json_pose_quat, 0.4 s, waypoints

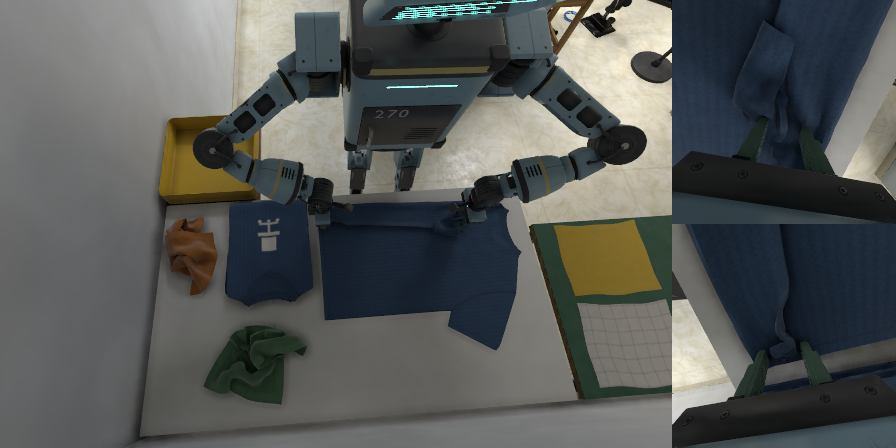R 262 -254 42, -1 0 -100, 100 1 -1, 45. L 272 237 43, -1 0 -100, -100 -1 1, 44. Base. Camera 685 -235 1114, -35 2 -94, 4 100 1
{"right": {"position": [0.262, -0.254, 0.042], "rotation": [0.004, -0.704, -0.710, 0.000], "gripper": 0.045}, "left": {"position": [0.272, 0.237, 0.043], "rotation": [0.002, 0.710, -0.704, -0.003], "gripper": 0.044}, "base": [0.000, 0.000, 0.000]}

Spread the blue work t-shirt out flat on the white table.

{"right": {"position": [0.262, -0.254, 0.043], "gripper": 0.000}, "left": {"position": [0.272, 0.237, 0.046], "rotation": [0.005, 0.710, -0.704, -0.005], "gripper": 0.034}}
